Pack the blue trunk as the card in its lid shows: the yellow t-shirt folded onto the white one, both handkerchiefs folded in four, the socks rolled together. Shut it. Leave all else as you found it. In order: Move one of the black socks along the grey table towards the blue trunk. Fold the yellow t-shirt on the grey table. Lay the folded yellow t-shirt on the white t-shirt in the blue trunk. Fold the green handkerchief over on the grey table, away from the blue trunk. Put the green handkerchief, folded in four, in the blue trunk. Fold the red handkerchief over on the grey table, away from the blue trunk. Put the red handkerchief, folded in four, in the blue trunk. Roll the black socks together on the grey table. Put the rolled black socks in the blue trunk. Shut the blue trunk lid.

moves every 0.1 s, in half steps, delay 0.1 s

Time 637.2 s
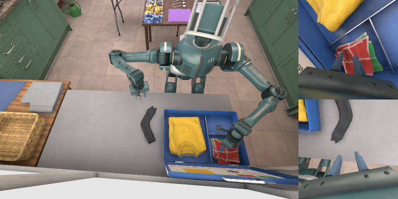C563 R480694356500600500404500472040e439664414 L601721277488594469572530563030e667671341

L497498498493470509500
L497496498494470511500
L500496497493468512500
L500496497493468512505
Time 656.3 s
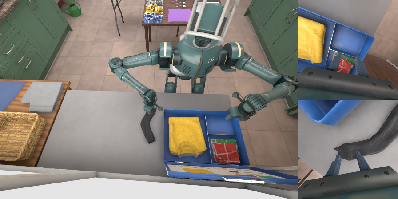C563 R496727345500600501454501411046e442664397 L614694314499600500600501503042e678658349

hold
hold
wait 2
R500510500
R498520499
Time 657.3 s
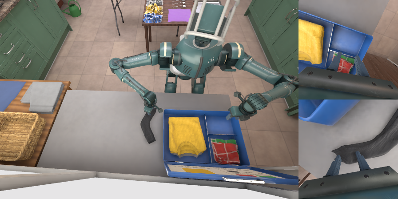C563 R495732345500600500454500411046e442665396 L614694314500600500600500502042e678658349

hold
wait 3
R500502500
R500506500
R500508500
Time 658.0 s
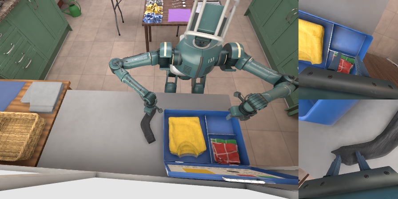C563 R495733345500600500454500411046e442665396 L614694315500600500600500502042e678658349

R500508500
R500508500
R500508500
R500508500
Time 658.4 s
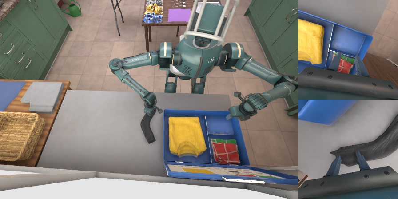C563 R495735345500600500454500411046e442665396 L614694315500600500600500502042e678658349

R500508500
R500508500500500500500
hold
R500506500
R500506500500500500494
hold
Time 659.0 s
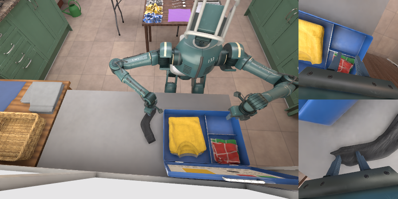C563 R496735345500600500454500411046e442665396 L614694315500600500600500502042e678658349

hold
R499508502
R499508502501500498495
hold
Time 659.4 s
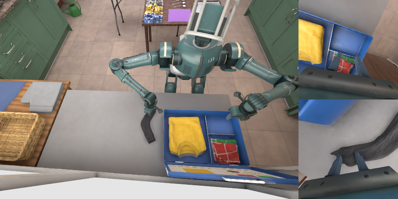C563 R496735345500600499454499411040e442666396 L614694315500600500600500503042e678658349

hold
hold
R500508503502500501494
hold
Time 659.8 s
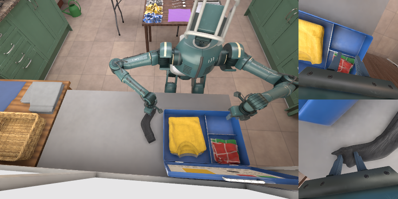C563 R496735345500600499454499411031e442666396 L614694315500600500600500503042e678658349

hold
hold
R500506503501500498494
hold
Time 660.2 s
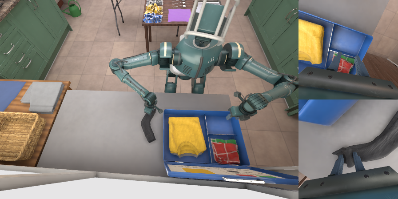C563 R496735345500600499454499411023e442666396 L614694315500600500600500503042e678658349

R499508502
hold
R499508502502500501495
hold
hold
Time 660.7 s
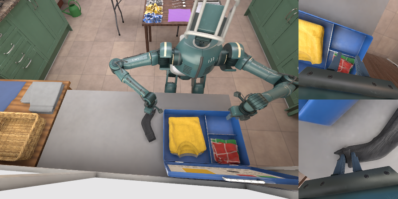C563 R496735345500600499454499411019e442666396 L614694315500600500600500502042e678658349

hold
R500506503501500498494
hold
R499508502
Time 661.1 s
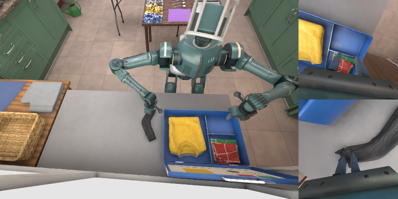C563 R496735345500600499454499411013e442666396 L614694315500600500600500502042e678658349

hold
R500508503502500501493
R500508503502500501493
hold
hold
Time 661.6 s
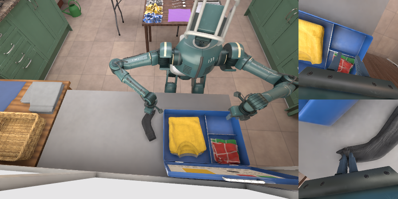C563 R496735345499600499454499411006e442666396 L614694315500600500600500502042e678658349

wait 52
R500502503504500498500
R500498503
hold
hold
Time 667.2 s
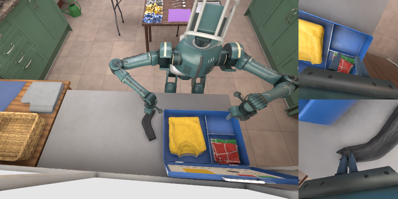C563 R496734345500600501454501411006e442665396 L614694315500600501600500503042e678658349

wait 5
R498496499
R496478495
R495456491
R494444488
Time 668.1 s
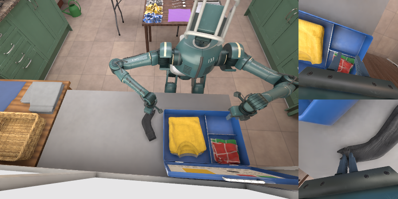C563 R495733345500600501454501411006e442665396 L614694314500600500600500502042e678658349

R494442488
R494442488
R494444488
R493442487501494498500
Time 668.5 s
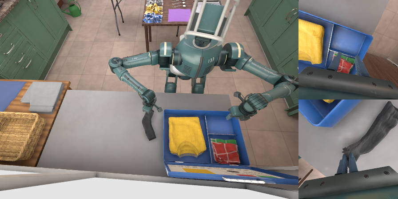C563 R494721342500600501454501411006e442663396 L614694314500600501600500502042e678658349

R488442486501486498500
R487442485500484500500e502480497
R488440486500484500500e504478495
R488440486500484500500e504478495
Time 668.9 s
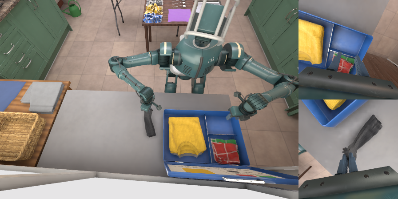C563 R492709339501600501461501408006e443660396 L614694314500600500600500502042e678658349

R485442486500482500500
R485442486500482500500
R487444487500482500500
R484456498502476501500
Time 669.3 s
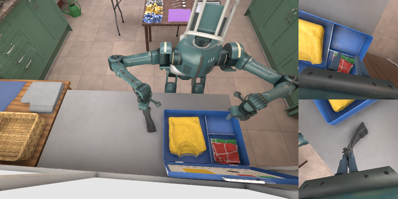C563 R489695336501600501474501403006e444655394 L614694315500600500600500502042e678658349

R480470510500470500500
R478478516500468500500
R478478516500468500500
R476478514500466500500
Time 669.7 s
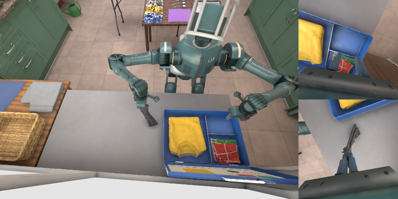C563 R485689337501600501492501400006e443655396 L614694315500600500600500502042e679658349

R476478514500466500500
R476478514499466502500
R478478516499466502500
R478478516502466501500
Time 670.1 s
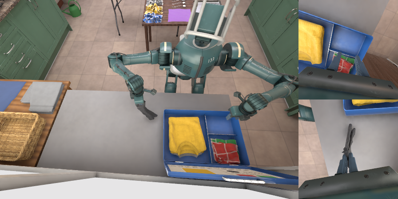C563 R480684340500600501516501401006e442656399 L614694315500600501600500503042e679658349

R478478516502468501500
R476478514500468500500
R476478514500466500500e497494520
R478480516500466500500e499482524
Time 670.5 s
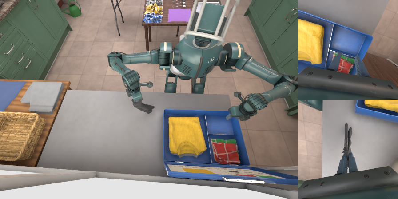C563 R475679344500600501542501409006e441656403 L614694314500600501600500503042e679658349

R479480514500468500500e500480523
R485486509500480500500e499488517
hold
hold
